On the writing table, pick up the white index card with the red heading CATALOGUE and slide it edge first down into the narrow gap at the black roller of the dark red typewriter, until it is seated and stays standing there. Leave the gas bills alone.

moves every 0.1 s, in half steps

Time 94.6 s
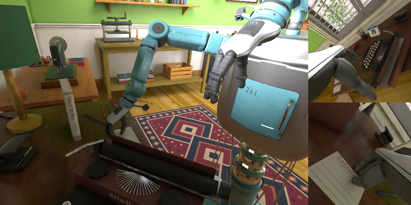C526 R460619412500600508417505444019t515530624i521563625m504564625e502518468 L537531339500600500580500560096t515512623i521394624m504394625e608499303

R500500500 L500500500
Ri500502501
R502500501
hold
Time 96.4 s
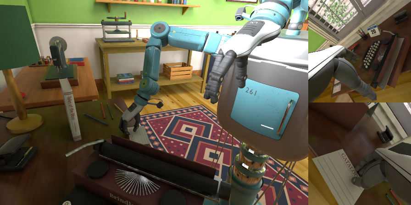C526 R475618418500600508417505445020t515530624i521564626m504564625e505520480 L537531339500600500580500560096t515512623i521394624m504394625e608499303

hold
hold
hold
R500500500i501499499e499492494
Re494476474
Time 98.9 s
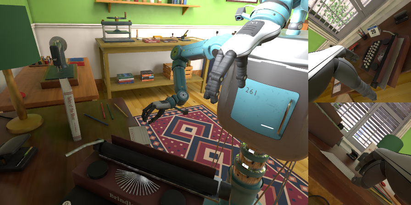C526 R494615434439571465437430466020t515530624i521564626m504564625e538551517 L537531339500600500580500560096t515512623i521394624m504394625e608498303

R522518466478502531500
R523518465477502528500
R521520463477502528500
R518518464477502528500
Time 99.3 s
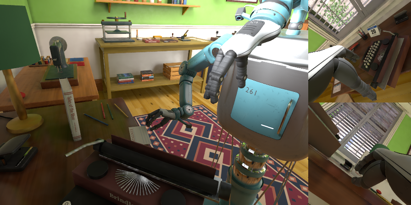C526 R497618426425550457454414480020t515530624i521564626m504564625e551572512 L537531339500600500580500560096t515512623i521394624m504394625e608498303

R517518466479502529500
R505518469479502529500
R486516475479500529500
R471512482479500527500
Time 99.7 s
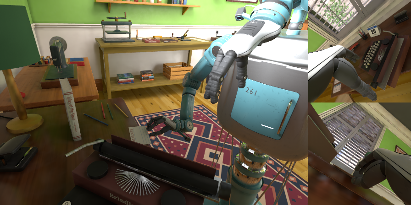C526 R496621420416526452474404494020t515530624i521564626m504564625e556586500 L537531339500600500580500560096t515512623i521394624m504394625e608498303

R465510487481502523500
R471508492488502516500
R485504497494500508500
R497500500499500502500
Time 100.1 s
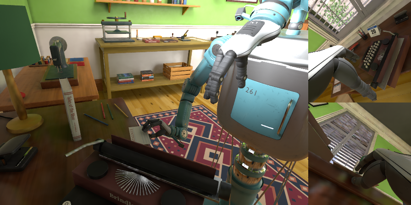C526 R492622419414513450484401503020t515530624i521564626m504564625e555591491 L537531339500600500580500560096t515512623i521394624m504394625e608498303

hold
hold
Rt500504500i500494500m500495500
hold
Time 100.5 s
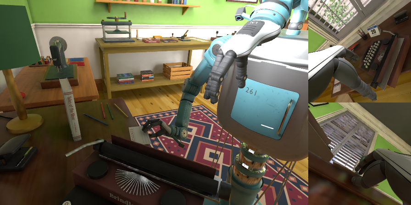C526 R492621419414514451483401502015t515532624i521562626m504562625e555591491 L537531339500600500580500560096t515512623i521394624m504394625e608498303

Ri500494500m500495500
Rt500503500i500493499m500495500
Rt500503500i500494499m500495500
Rt500503500i500494500m500495500
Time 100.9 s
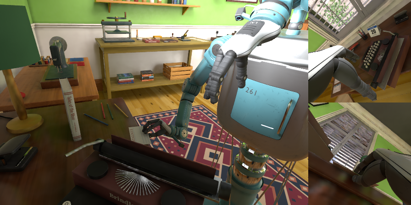C526 R492621419414514451483401502004t515535624i521554625m504556625e555591491 L537531339500600500580500560096t515512623i521394624m504394625e608498303

Rt500504500i500496500m500495500
Rt500504500m500495500
Rt500504501
Rt500502499i500498499m500499499
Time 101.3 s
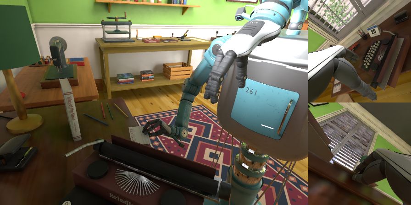C526 R492621419414514451483401502000t515538625i521551625m504552626e555591491 L537531339500600500580500560096t515512623i521394624m504394625e608498303

Rt501508497i499494498m500497498
Rt501513494i499490496m500495497
R498488496501498498500t502514494i499490496
R495466489505496493500t502514495i499490496m501494497
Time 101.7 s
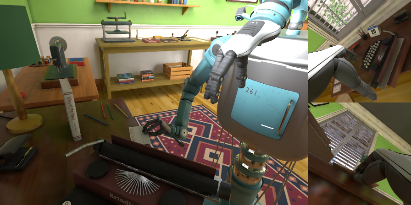C526 R492620418415515450482402501000t515539623i521550625m504551625e554591492 L537531339500600500580500560096t515512623i521394624m504394625e608498303

R494444484509492487500
R493428478517488480500
R496420470520484475500
R498418464521482473500
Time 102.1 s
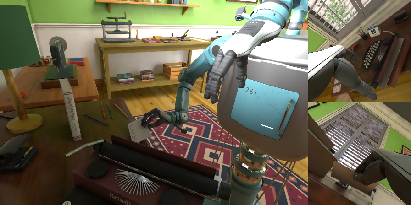C526 R491605413423534446467406487000t515539624i520550625m505551625e549580503 L537531339500600500580500560096t515512623i521394624m504394625e608498303

R499420460520482475500e452432537
R501422457520480475500
R501422454520482475500
R503424451521482473500
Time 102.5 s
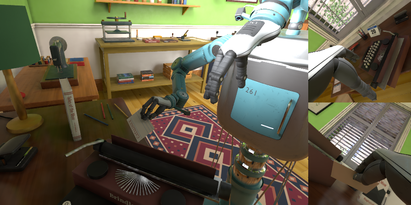C526 R491590403439556444454417468000t515539624i520550625m505551625e539567509 L537531339500600500580500560096t515512623i521394624m504394625e608498303

R504424446521482473500
R503426443521482473500
R503430441521482473500
R505434437523482472500
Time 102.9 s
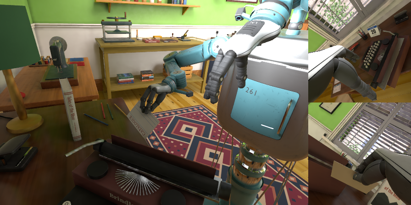C526 R493575391458574447445433450000t515539624i520550625m505551625e526558504 L537531339500600500580500560096t515512623i521394624m504394625e608498303

R508434434523482472500
R508434430523482472500
R507436424521480473500
R508438420521480473500
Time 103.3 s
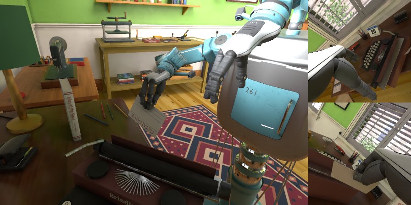C526 R495562376481588456442454433000t515539624i520550625m505551625e513556486 L537531339500600500580500560096t515512623i521394624m504394625e608498303

R509442415521482473500
R511448409521482473500
R511458405520482472500
R509468401520482472500
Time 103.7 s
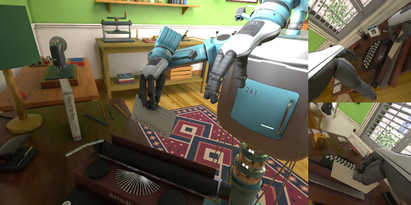C526 R498553358504595470445477420000t515539624i520550625m505551625e504550459 L537531339500600500580500560096t515512623i521394624m504394625e608498303

R506486406520484475500
R503508414517486480500
R497524432513488482500
R493532451509492487500
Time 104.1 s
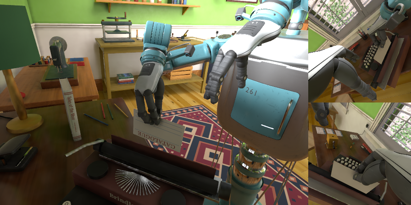C526 R499555342522596484452496413000t515539624i520550625m505551625e505544436 L537531338500600500580500560096t515512623i521394624m504394625e608498303

R493526473506496492500
R496514488502498497500
hold
hold
hold
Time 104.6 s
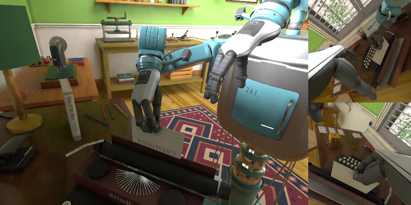C526 R499557339524596486453499412000t515539624i520550625m505551625e506544432 L537531339500600500580500560096t515512623i521394624m504394625e608498303

hold
hold
R500504503
R499510504498500499500
R501512506497498498500e497506515
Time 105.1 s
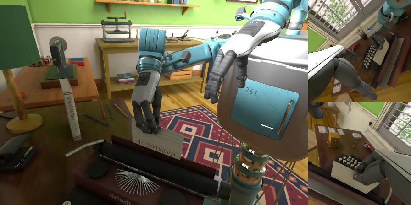C526 R499559340524596485453498412000t515539624i520550625m505551625e506545433 L537531339500600500580500560096t515512623i521394624m504394625e608498303

R501510506497498498500
R502510504t501514495m500496498
R502512504497500498500
R499512504
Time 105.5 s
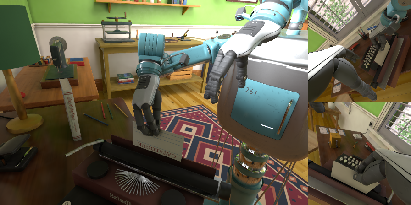C526 R499561341526595483454497411000t515540624i520550625m505551625e505546436 L537531339500600500580500560096t515512623i521394624m504394625e608498303

R499510504496498499500
R502510504
R502512504
R500512503
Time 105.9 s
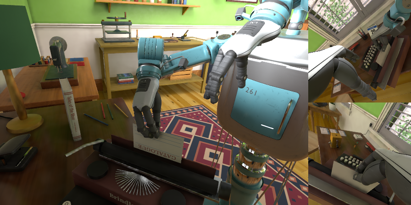C526 R499563341526595482454495411000t515540624i520550625m505551625e506549438 L537531339500600500580500560096t515512623i521394624m504394625e608498303

R500512503
R500510503
R500510503
R500512503498500499500
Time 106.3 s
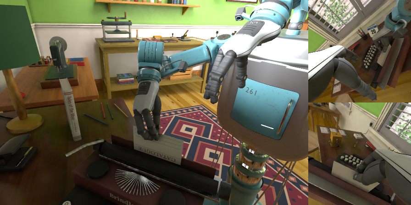C526 R499566342526595482454495411000t515540624i520550625m505551625e506550438 L537531339500600500580500560096t515512623i521394624m504394625e608498303

R502512501497500500500
R502512501
R502512501497500500500
R500512503496500502500
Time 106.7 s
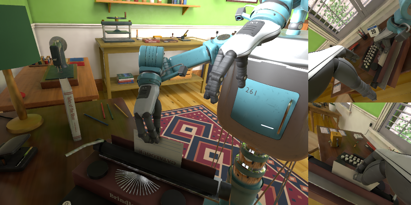C526 R500568342526595480454493411000t515540624i520550625m505551625e506552440 L537531339500600500580500560096t515512623i521394624m504394625e608498303

R500512503496500502500
R500512503496500502500
R500512503496500502500
R500512503496500502500
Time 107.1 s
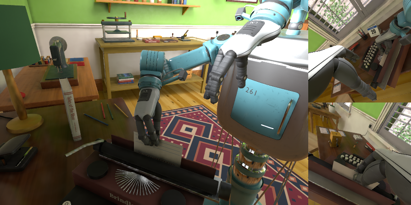C526 R500571343524594477455490411000t515540624i520550625m505551625e506554442 L537531339500600500580500560096t515512623i521394624m504394625e608498303

R502510501496500502500
R502512501497500500500
R500512500497500500500
R500512500
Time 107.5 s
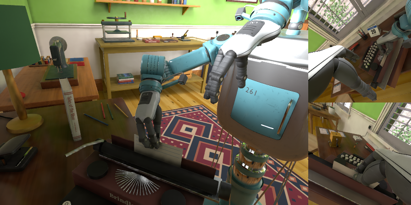C526 R500573343523594475455487412000t515540624i520550625m505551625e507557444 L537531339500600500580500560096t515512623i521394624m504394625e608498303

R500512500
R500512500
R500500500
hold
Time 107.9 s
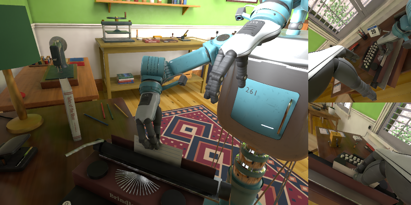C526 R500573343523594475455487412000t515540624i520550625m505551625e507557444 L537531339500600500580500560096t515512623i521394624m504394625e608498303

hold
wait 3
Rt500510497i500493497m500498499
Rt500503499i500498499m500499500
Rt500499500i500501500m500501500
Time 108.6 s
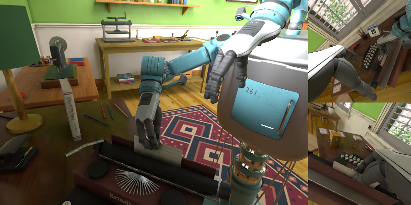C526 R500573343523594475455487412000t515539624i520551625m504552625e507557444 L537531339500600500580500560096t515512623i521394624m504394625e608498303

Rt500499500i500501500m500501500
Rt500498500i500502500m500502500
Rt500498500i500502500m500503500
Rt500493500i499509500m500508500
Rt500488500i500515501m500512500
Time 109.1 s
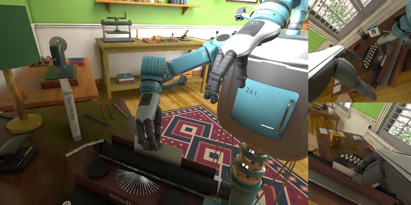C526 R500574343523594475455488412009t515534624i520557625m504558625e507557444 L537531339500600500580500560096t515512623i521394624m504394625e608498303

Rt500484500i500515500m500512499
Rt500489500i501513500m500513500
Rt500495500
hold
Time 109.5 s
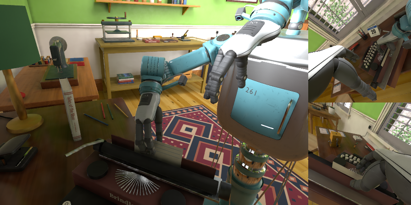C526 R500574343523594475455488412036t515521624i521572626m504572625e507557444 L537531339500600500580500560096t515512623i521394624m504394625e608498303

hold
hold
R500496500
R500478500
R499458504
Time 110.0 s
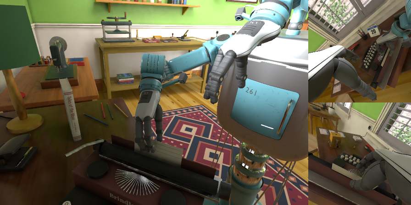C526 R500571343523594475455488412037t515521624i521573626m504573625e507556444 L537531339500600500580500560096t515512623i521394624m504394625e608498303

R500440517
R498434533
R496438551
R495446558
